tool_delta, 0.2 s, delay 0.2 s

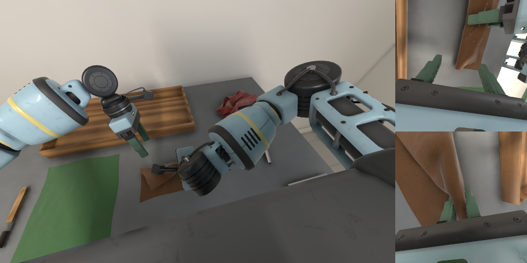R -55 474 232, -28 82 50, -20 -56 81, 18. L -167 393 258, 32 91 -27, 21 -35 -91, 75. Base. Head -14 52. Camera 499, 0 78 62, 100 0 0

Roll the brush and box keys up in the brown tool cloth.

R499505502480500497499 L500500500 B500500500
